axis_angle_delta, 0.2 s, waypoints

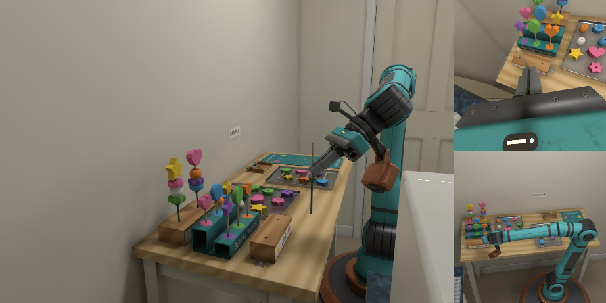R 333 456 187, 72 25 -64, 33 -95 0, 3. Camera 355 1214 413, 24 -94 -23, -97 -24 -4

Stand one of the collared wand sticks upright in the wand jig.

position: 2.9 -0.3 -0.2; rotation: -0.09 0.64 -0.76 0.5; gripper: 0.0
